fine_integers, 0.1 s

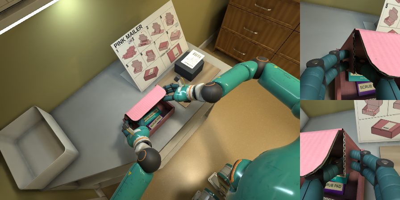R 573 -38 142, 77 30 -56, 22 -95 -21, 0, tips 0 -8 145, 12 6 145, -12 7 146. L 566 153 145, 80 -22 -56, -12 -97 20, 0, tips 0 7 145, 12 -7 146, -12 -7 146. Base. Camera 291 210 792, 40 -25 -88, -68 -73 -10
57303,-3754,14238,-25399,-1417,-12811,0,0,-806,14483,1151,649,14533,-1152,670,14551,56627,15312,14456,25832,-226,13222,0,0,748,14543,1152,-745,14623,-1151,-692,14582,0,0,0

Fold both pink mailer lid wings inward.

56301,-3772,12542,-24340,-2149,-14863,32,0,1457,13130,1152,-1010,13714,-1151,-1074,13635,55666,15243,13180,24617,-1063,15400,0,0,-1612,13081,1152,1035,13781,-1151,1260,13644,-3,-15,-4
